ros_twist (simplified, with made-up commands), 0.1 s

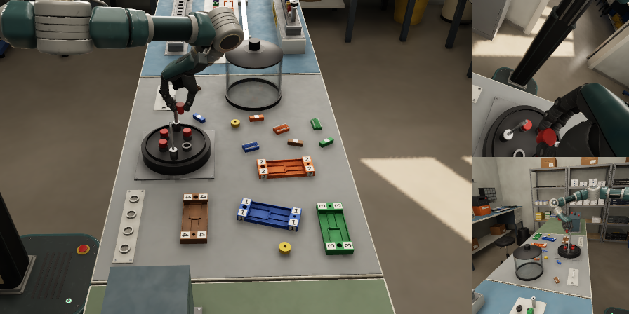R 569 -115 181, -1 -4 -100, -96 27 0, 14, tips 15 32 124, 24 59 125, 6 62 125, -10 42 56, -22 42 51. Base. Camera 689 -1077 832, 1 76 -65, 100 -1 0

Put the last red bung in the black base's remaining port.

twist: {linear: {x: 0.011, y: 0.028, z: -0.189}, angular: {x: 0.02, y: 0.01, z: -0.15}}
gripper: {position: 0.000}
thumb: {thumb_x: 0.000, thumb_y: 0.000, thumb_z: 0.000}
index: {index_x: 0.000, index_y: 0.000, index_z: 0.000}
middle: {middle_x: 0.000, middle_y: 0.000, middle_z: 0.000}
ring: {ring_x: 0.000, ring_y: 0.000, ring_z: 0.000}
little: {little_x: 0.000, little_y: 0.000, little_z: 0.000}
cmd_vel: {linear: {x: 0.000, y: 0.000}, angular: {z: 0.00}}
